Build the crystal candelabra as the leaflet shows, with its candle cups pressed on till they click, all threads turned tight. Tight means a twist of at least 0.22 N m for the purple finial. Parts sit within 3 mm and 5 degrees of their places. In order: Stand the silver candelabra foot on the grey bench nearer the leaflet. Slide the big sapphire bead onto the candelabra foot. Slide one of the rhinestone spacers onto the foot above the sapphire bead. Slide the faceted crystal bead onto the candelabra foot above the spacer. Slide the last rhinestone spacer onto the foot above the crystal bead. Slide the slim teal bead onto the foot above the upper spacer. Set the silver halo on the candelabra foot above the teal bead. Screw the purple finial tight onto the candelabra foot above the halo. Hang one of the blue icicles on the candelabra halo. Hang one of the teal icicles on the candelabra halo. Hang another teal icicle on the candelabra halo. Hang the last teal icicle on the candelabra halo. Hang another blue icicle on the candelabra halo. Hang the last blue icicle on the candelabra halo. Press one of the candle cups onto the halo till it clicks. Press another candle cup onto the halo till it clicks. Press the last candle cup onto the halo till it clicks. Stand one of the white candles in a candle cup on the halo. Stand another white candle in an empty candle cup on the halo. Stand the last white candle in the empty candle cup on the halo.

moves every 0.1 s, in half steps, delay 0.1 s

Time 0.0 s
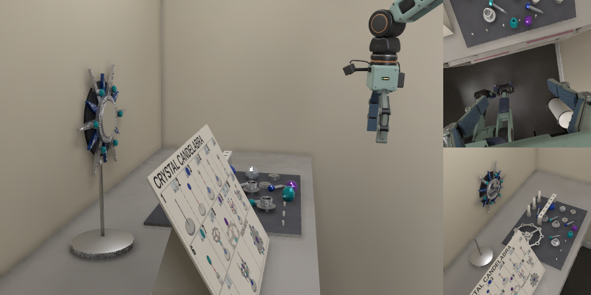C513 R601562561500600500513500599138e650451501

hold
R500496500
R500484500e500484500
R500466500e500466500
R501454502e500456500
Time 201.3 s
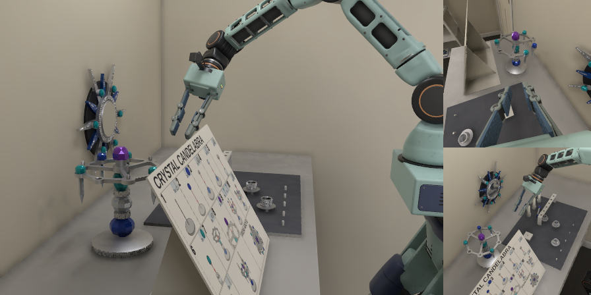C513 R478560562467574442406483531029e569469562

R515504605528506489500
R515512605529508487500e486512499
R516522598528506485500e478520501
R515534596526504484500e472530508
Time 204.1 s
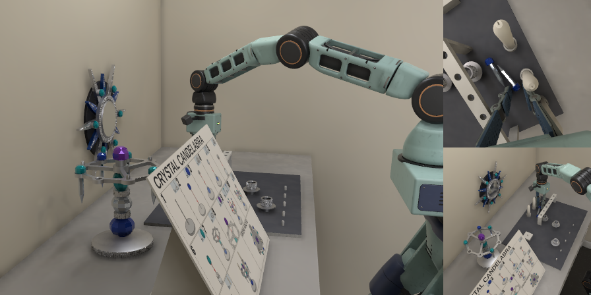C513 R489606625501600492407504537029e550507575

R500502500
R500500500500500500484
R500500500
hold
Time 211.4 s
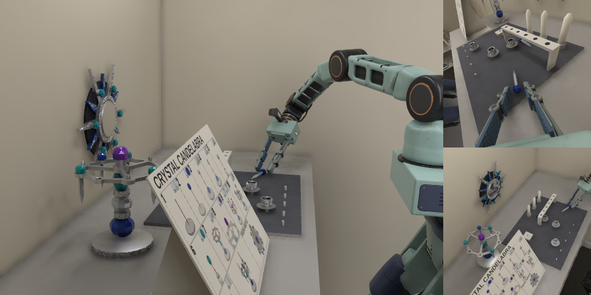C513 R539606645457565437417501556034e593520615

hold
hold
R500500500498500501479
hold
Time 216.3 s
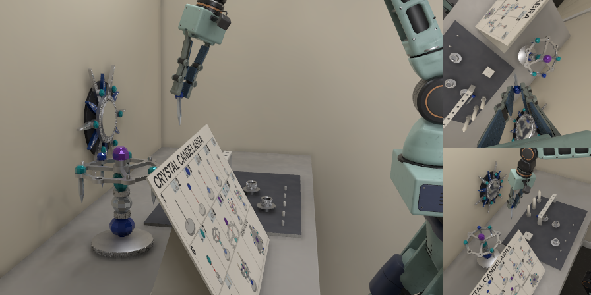C513 R477531538468595493439474425018e586451538

R445500405518474513500
R445500405518476513500
R445500405517476516500e467520452
R445498405517476516500
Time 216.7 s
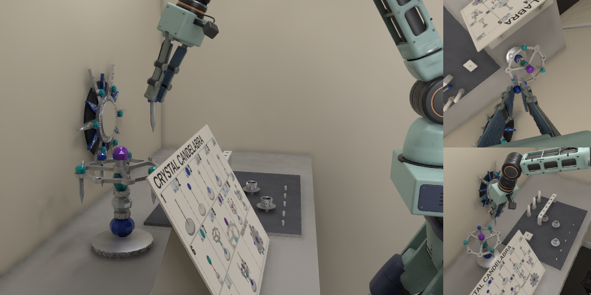C513 R465531517461592499457481412018e578455531

R446498404517478516500
R446502408516478514500
R449510414516480514500
R455520424516482514500
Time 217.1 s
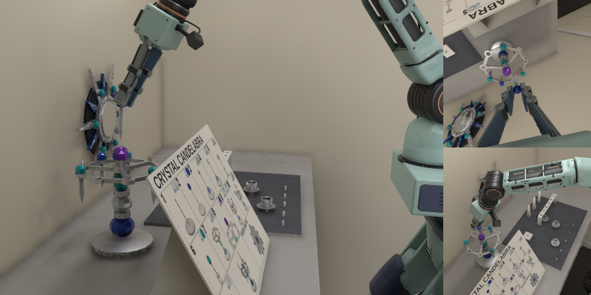C513 R453531496452587504474490404018e570461520

R470544448513488511500
R482562471506492508500
R493560490
R499544498
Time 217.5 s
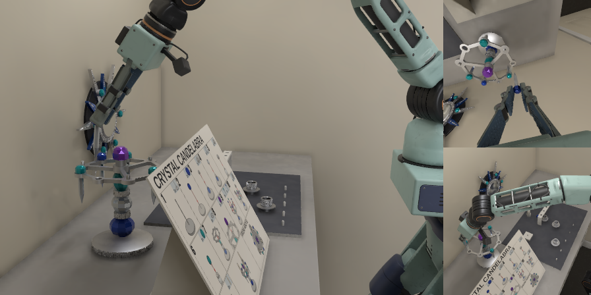C513 R446540484444583507485498401018e565468512

R501522502500500500500
R501506502
hold
hold
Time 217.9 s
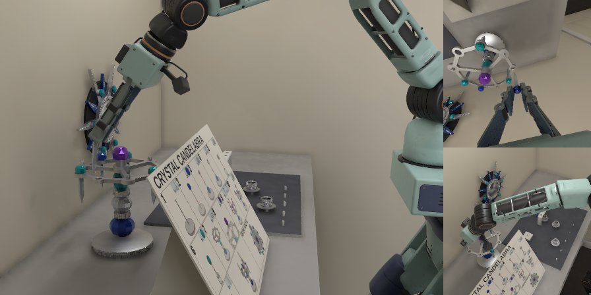C513 R445546484444583507485498401018e564469511

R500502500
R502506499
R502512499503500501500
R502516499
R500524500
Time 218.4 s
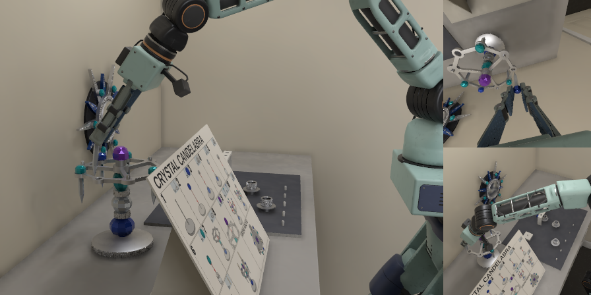C513 R446548484444582507485499401018e564469511

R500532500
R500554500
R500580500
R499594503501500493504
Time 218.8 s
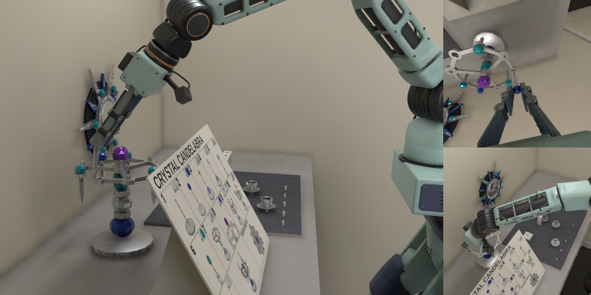C513 R446550484441580507485498401019e564469510

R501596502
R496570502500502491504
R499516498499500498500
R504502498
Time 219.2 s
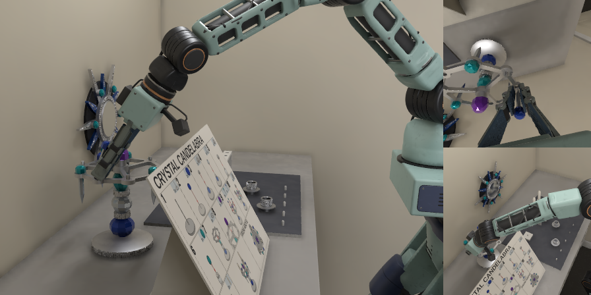C513 R445565484444582508485500401013e561473508

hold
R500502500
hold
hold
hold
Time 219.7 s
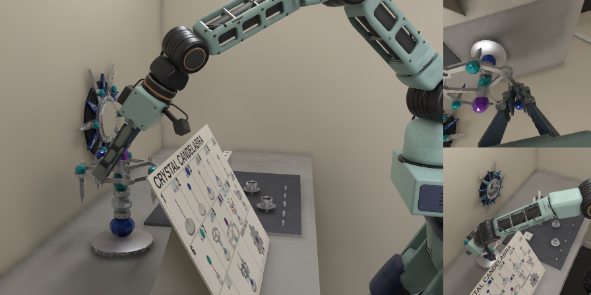C513 R446565484444582508485499401013e561473508

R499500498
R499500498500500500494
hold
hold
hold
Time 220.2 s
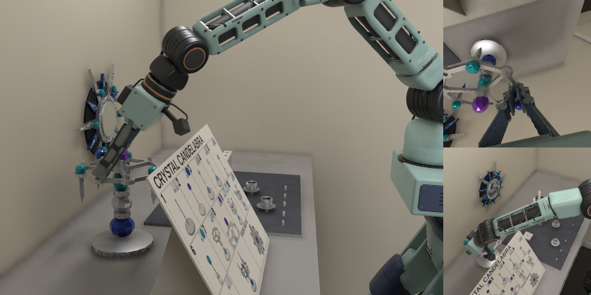C513 R446565484444582508485499401009e561473508

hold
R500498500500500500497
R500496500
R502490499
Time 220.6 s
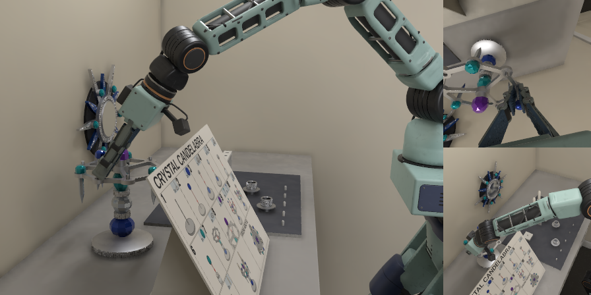C513 R446565484444582508485499401009e561473508

R503484501
R503480501
R503476501
R503474501
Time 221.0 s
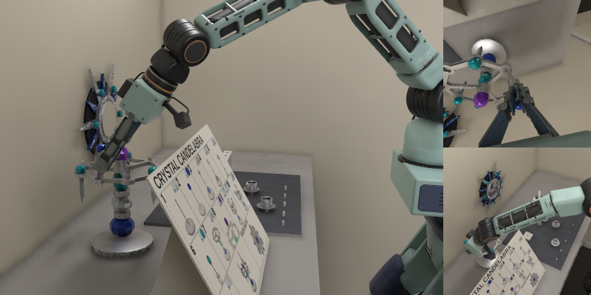C513 R446561483444582508485499401009e562472509

R505472502
R504474500
R503480501
R500492500
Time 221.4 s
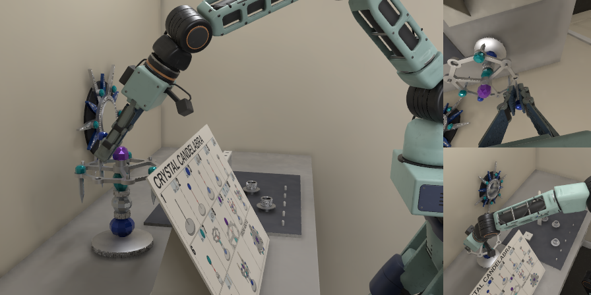C513 R447555484444582508485499401009e563470510

R500498500
hold
hold
R500498504496504500500
R498496510491508500500
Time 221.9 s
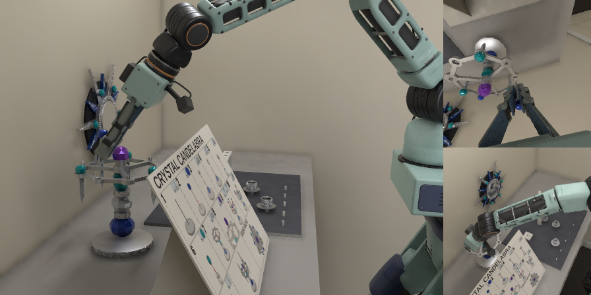C513 R447555484444582508485499401009e564469510

R499490519485514501500
R498486526478520501500
R499484532475522500500
R497486533472524499500
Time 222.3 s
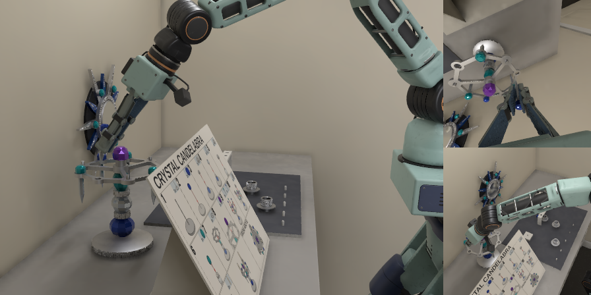C513 R447552488444583503473486405009e565468513

R496484531472524499500
R499484532474522498500
R500486534474524498500
R497486533472524499500
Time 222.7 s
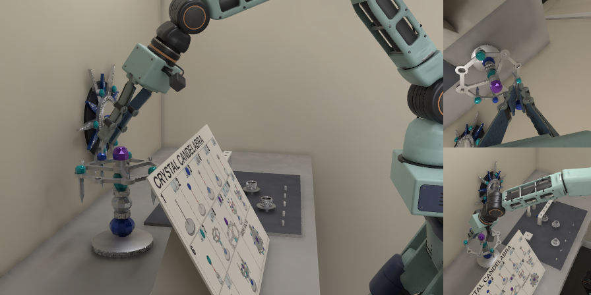C513 R447549496445583496456467416009e566465520

R497490533472524499500
R498496535474524498500
R498498535474524498500
R497498536474524498500
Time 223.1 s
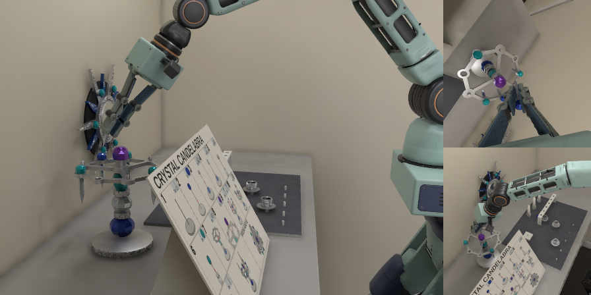C513 R446547503444582490442452434009e567463527

R497500536473524496500
R497500533473524496500
R498500535473524496500
R498498535473524496500
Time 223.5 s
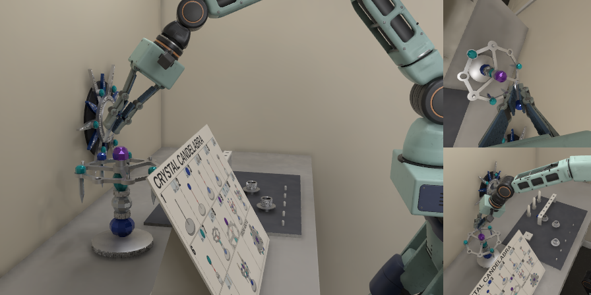C513 R445547511443581483430442457009e568463534

R497500538473524496500
R498500535473522496500
R498500535473522496500
R497500536472522494500
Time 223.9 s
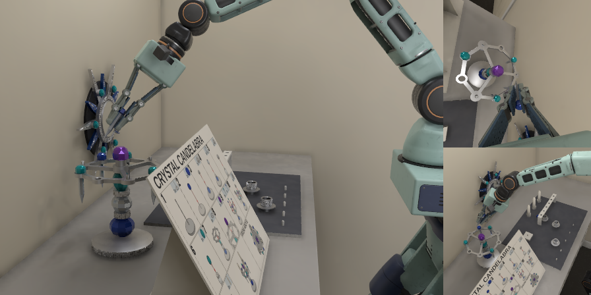C513 R445547519442578477423438483009e568463541

R497500536472524494500
R497498536474522494500
R498500535474522494500
R497500536472522494500
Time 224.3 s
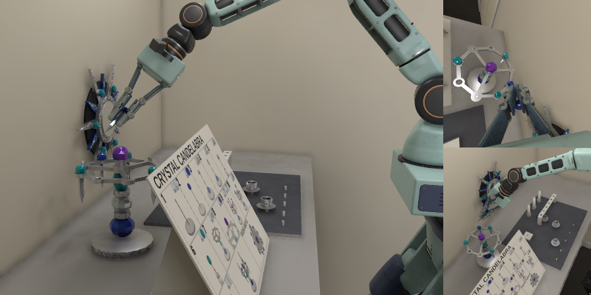C513 R444547527441575471420441510009e569464548

R498500535472522494500
R499498537472522494500e504506525
R498500535472522494500
R497500536472520494500
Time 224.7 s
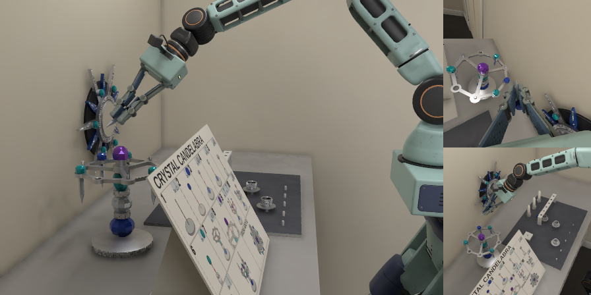C513 R444547535439571466421449536009e569465554

R497500538471520493500
R497500538471522493500
R498502530471520493500
R499508528471518493500
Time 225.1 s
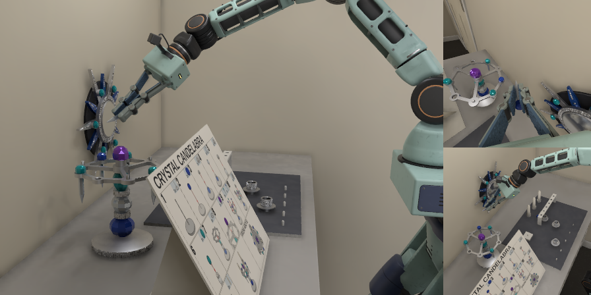C513 R444547542436567461427464558009e570468560

R498518522468518492500
R498528510468516492500
R499536503470514491500
R500544500470514491500
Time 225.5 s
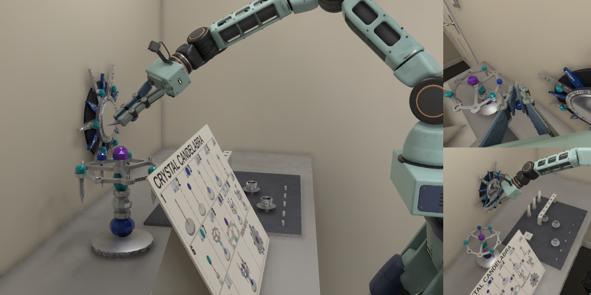C513 R443551546435561454434484573009e569472567

R500558500476512493500
R500570500484508495500
R500586500489504497500
R500600500
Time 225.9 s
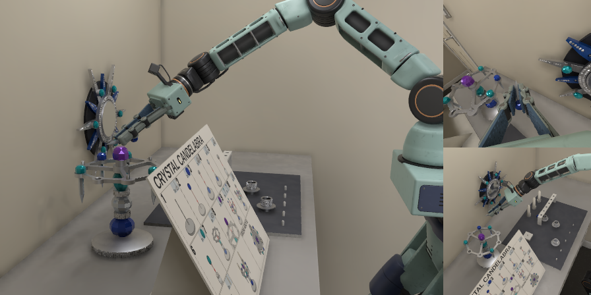C513 R443565546434556450439500580009e566480575

R498606501e476566531
R500606500e476568527
R500602500
R501592502
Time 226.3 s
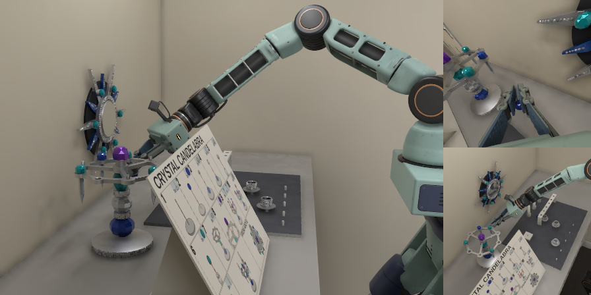C513 R443589546434556449439501579009e560495582

R501570502
R501546502
R502522499
hold
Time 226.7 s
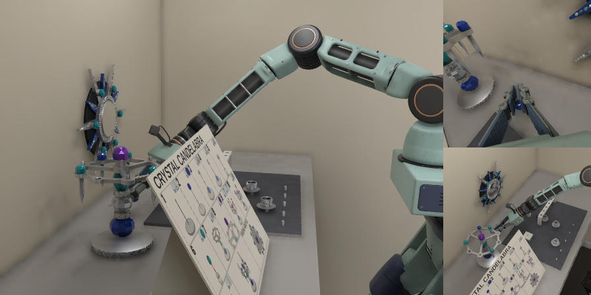C513 R443602546434556449439501579009e558508586

R500498500
hold
R500500500
R500508500
R500518500497500504500
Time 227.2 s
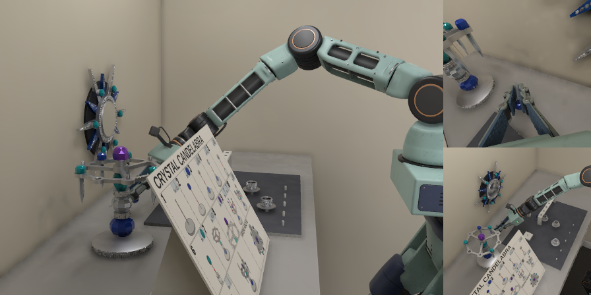C513 R443602546434556449439501580009e558508586

R500528500496500505500
R501532502496500505500
R500524500
R500516500499500503500
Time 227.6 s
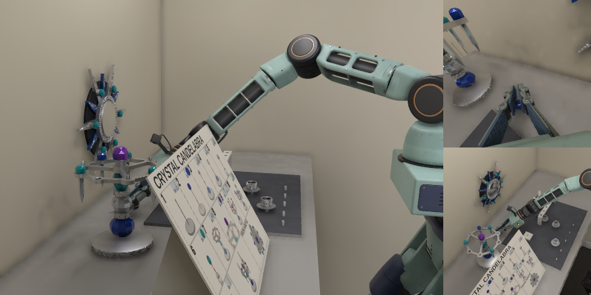C513 R443608546433553448439501579009e558515590

hold
R500502500
hold
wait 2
R500500500500500500525
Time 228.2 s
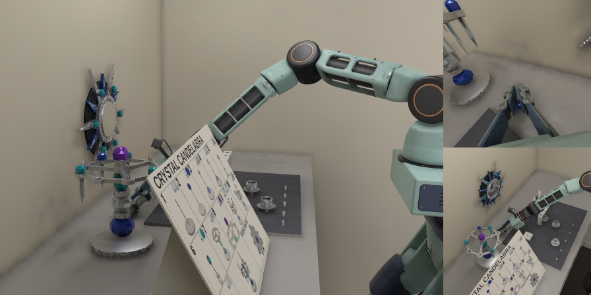C513 R443610546432552448439501579009e558518591

R500498500
R500488500
R500478500502500499500
R504466503504500495500
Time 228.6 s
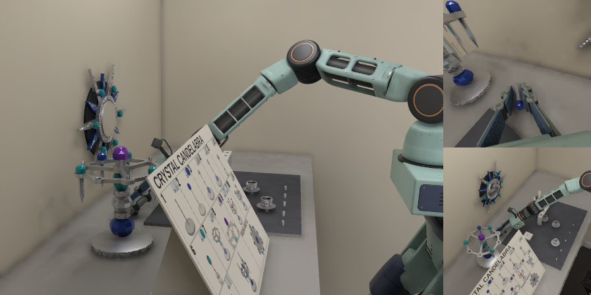C513 R443609546432552448439501579026e559517591

R508458507508500489500
R515460510513500482500
R522470516519498476500
R526482520523500472500
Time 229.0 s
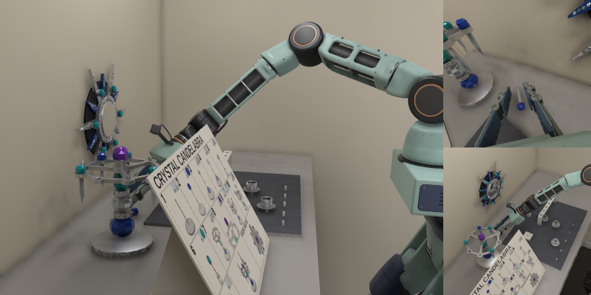C513 R445601547437560451439501580034e558503584

R530492522524500469500
R531498524522500470500
R529500525520500474500
R524502519516500478500
